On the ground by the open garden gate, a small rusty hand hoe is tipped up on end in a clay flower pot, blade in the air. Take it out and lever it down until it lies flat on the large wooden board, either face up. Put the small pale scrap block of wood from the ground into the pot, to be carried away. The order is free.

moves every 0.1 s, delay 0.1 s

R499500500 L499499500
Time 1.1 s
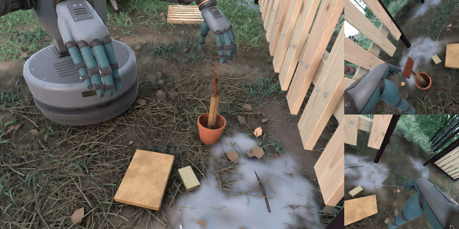C540 R466561353500600500554500416096t515488623i521606624m504606625r487607622l472604602e390536373 L534586431500600500446500584096t515512623i521394624m504394625r487393622l472396602e515562514

Lm500502500
Li498500500m500519499r500511501l500502501
Li496500500m500544485r500542494l502524507
Li495500500m502555462r502563467l506554496
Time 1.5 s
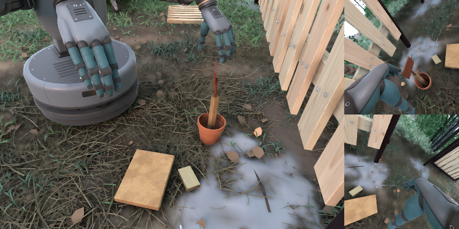C540 R466561353500600500554500416096t515488623i521606624m504606625r487607622l472604602e390536373 L534586431500600500446500584096t515512623i520394624m504407625r487401622l472398603e515562513

Lm502540457r503550448l507561468
Li498500500m502517470l504536454
Ll502510464
Lm500501494l500500487
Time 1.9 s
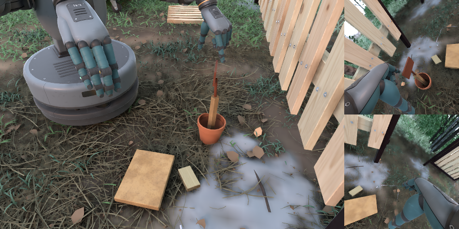C540 R466561353500600500554500416096t515488623i521606624m504606625r487607622l472604602e389536373 L534586431500600500446500584071t515512623i516395624m506456580r490460572l479462569e515562513

Li500501500m500500495r500499495l500500495
L505502499499500502500t500494501i500506501
L512506497497500505500t500489501i500511501
L518511495495501508500t500488501i500514501
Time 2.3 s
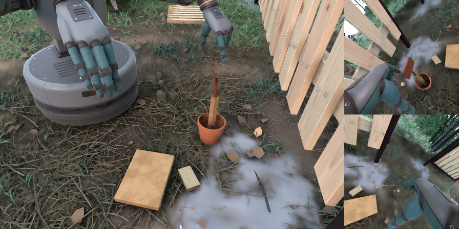C540 R466561353500600500554500416096t515488623i521606624m504606625r487607622l472604602e389536373 L536587430497600499446499584066t515509624i516399625m506457574r490460567l478461560e515563513

L522516493493502511500t500487500i500514500
L520520491492502513500t500489500i500506500
L515522491492502514500t500494500i500505500
L509524491492503514500t500497500i500504500
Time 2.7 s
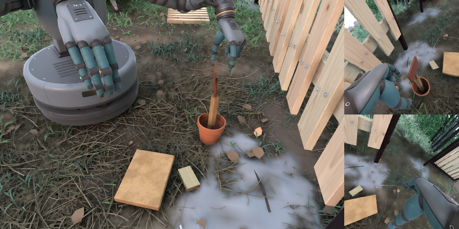C540 R466561353500600500554500416096t515488623i521606624m504606625r487607622l472604602e390536373 L544595426479597489449498586043t515493624i516413625m506457574r490460566l478461560e514568510

L505525491492503514500t500493500i500510500m500500498r500500498l501499498
L504526492492502514500t500497500i500503500m501500500r500500499l501500500
L504526493492502514500t499500500i500497500m500500501r500500501
L504524493491502514500t500502500m500500501r500500501l500500501
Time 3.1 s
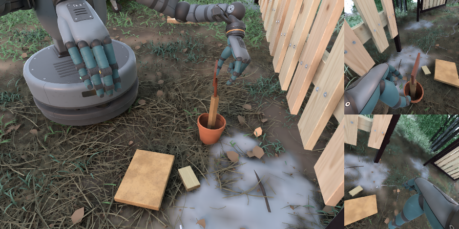C540 R466561353500600500554500416096t515488623i521606624m504606625r487607622l472604602e390536373 L545606422457588480453497588035t515488624i516420625m507457574r490460565l479461559e513576503

L504524494491502514500t500502500
L503522495492502514500
L500519496492501513500
L498515497493500510500
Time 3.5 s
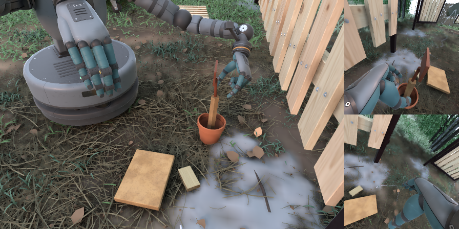C540 R466561353500600500554500416096t515488623i521606624m504606625r487607622l472604602e389536373 L546615419440575472456498590039t515491624i515416625m506457574r490460566l479461560e512581492

L497511498495500507500
L498505499498500504500
L499501500
L499499500500500500500
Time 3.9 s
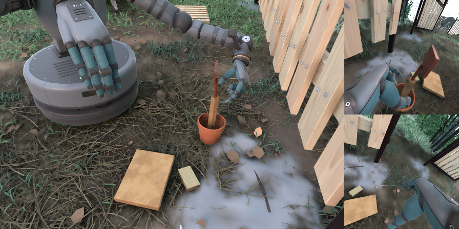C540 R466561353500600500554500416096t515488623i521606624m504606625r487607622l472604602e389536373 L545620418431564467456500590039t515491624i516416625m506457574r490460566l479461560e512581485

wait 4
L499499501
hold
hold
hold
R499502500 L499502500
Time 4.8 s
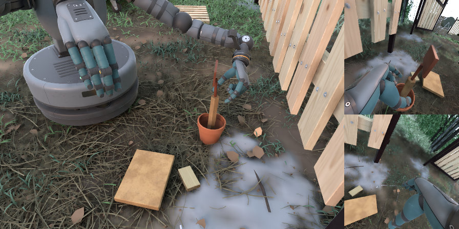C540 R466561353500600500554500416096t515488623i521606624m504606625r487607622l472604602e390536373 L545620418431564467456500590039t515491624i516416625m506457574r490460566l479461560e512581486

R499509500e501510500 L499508500e501508498
R499517500e501518500 L499516500e501516498
R500519501e501520500 L500518500e501519498
R500514501e501516501 L500513500e501517499
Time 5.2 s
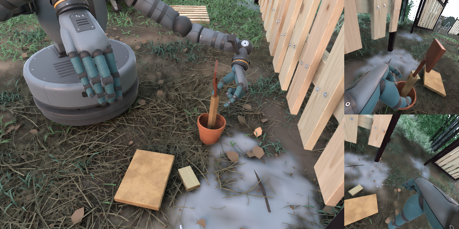C540 R466566353500600500554500416096t515488623i521606624m504606625r487607622l472604602e389541373 L545625418431564467456500590039t515491624i516416625m506457574r490460566l479461560e511584485

R499506500e501509500 L499506500e501510500
hold
hold
hold
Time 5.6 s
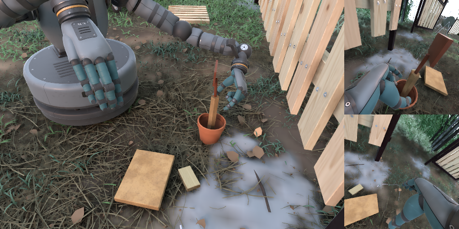C540 R466569353500600500554500416096t515488623i521606624m504606625r487607622l472604602e390545373 L545628418431564467457500590039t515491624i516416625m506457574r490460566l479461560e512589486

hold
L496504492t500497500i500503500
L492508484t500495500i500505500
L487509485t500495500i500505500
L485508490499500500500t500496500i499505500
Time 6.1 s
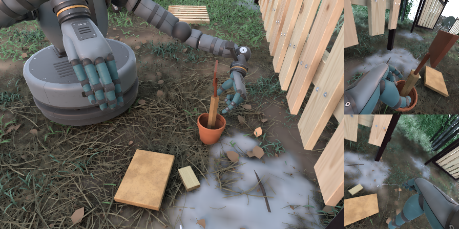C540 R466569353500600500554500416096t515488623i521606624m504606625r487607622l472604602e390545373 L543630415431564467457500590036t515488624i516418625m506457574r490460566l479461560e511590483

L489505495t500497500i499505500
Lt500497500i500505500
Lt500496500i500505500
Lt500496500i500505500
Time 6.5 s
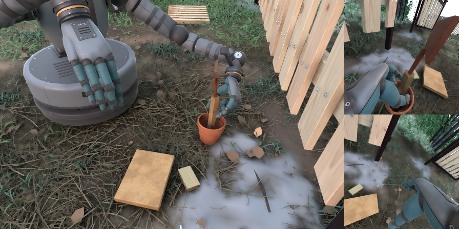C540 R466569353500600500554500416096t515488623i521606624m504606625r487607622l472604602e390545373 L539632412431564466457500590028t515484624i515424625m506457574r490460566l479461560e508593485

Lt500496500i500505500
Lt500496500i500505500
Lt500496500i500505500
Lt500496500i500505500
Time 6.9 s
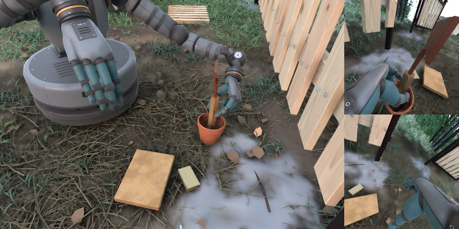C540 R466569353500600500554500416096t515488623i521606624m504606625r487607622l472604602e390545373 L539632412431564466457500590022t515480624i515430625m506457574r490460566l479461560e509593485

Lt500495500i500505500
Lt500495500i500505500
Lt500499500i500502500
Lt501487497i502513496m500500498r500500498l500500499
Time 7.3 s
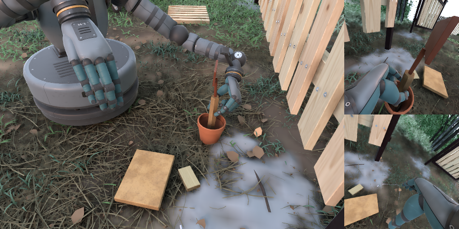C540 R466569353500600500554500416096t515488623i521606624m504606625r487607622l472604602e390545373 L539632412431564466457500590015t515475625i515434626m506457574r490460566l479461560e509593484

Lt502475492i504525490m500500497r500500497l500500497
Lt503467487i506532485m500500497r500500497l501500497
Li506530486m500500497r500500497
Lt504468487i506532485m500500497r500500497l501499498
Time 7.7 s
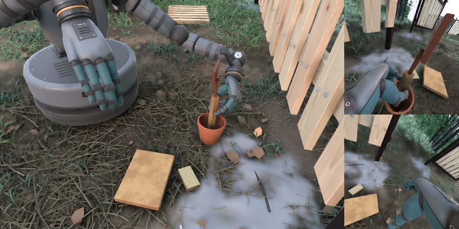C540 R466569353500600500554500416096t515488623i521606624m504606625r487607622l472604602e390545373 L539632412431564466457500590011t515473624i515437625m506456572r490460564l479461557e509593485

L500497500t503475492i505526490m500500497r500500497l500500498
L500487500t502484495i503518494m500500497r500500497l500500498
L500474500500500500500t502486496i503516495m500500497r500500497l500500498
L500462500t503483495i503519493m500500497l500499498
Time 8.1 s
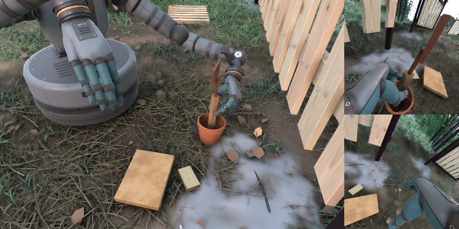C540 R466569353500600500554500416096t515488623i521606624m504606625r487607622l472604602e390545373 L539630412431564466457500590011t514472624i515436625m507456568r490460560l479460555e509593485

L500456500t504479494i504522492m500500497r500499497l500499498
L500455500501500499500t504475492i504525490m500500497l500499498
L498457499502498498500t505472490i505528488m500499498
L493465495504495494500t506469488i506531486r499499499l500499499
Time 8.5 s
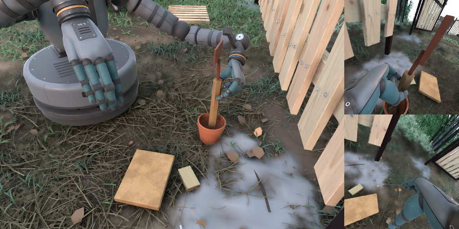C540 R466569353500600500554500416096t515488623i521606624m504606625r487607622l472604602e390545373 L539613412431565467457500590011t513473624i515437625m507456564r491459557l479459552e511590489

L488473490507492490500t506468488i506532485
L481483485508490488500r499498499
L475490481508490487500t506468487
L472497478507490488500
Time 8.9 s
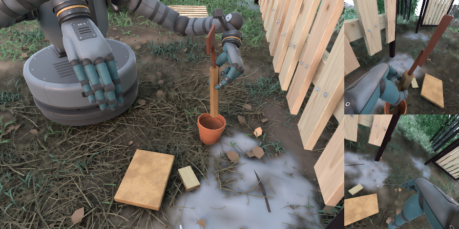C540 R466569353500600500554500416096t515488623i521606624m504606625r487607622l472604602e390545373 L535602408445576467447498585011t514472624i516437625m507455563r490458556l478458551e512587495

L471501477507490488500
L470505477507490488500
L470508477506489487500
L471512478506489487500
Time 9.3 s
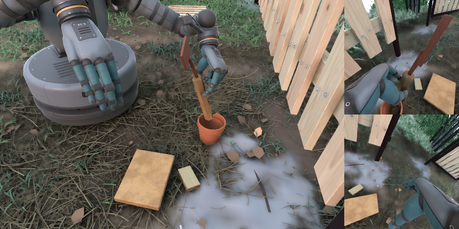C540 R466569353500600500554500416096t515488623i521606624m504606625r487607622l472604602e390545373 L524603399463588469436500577011t514472624i516437625m507455563r490457556l478458551e512588492

L472515479506489487500
L473518481506488487500t507469487
L473519482506488487500
L475521483506489486500
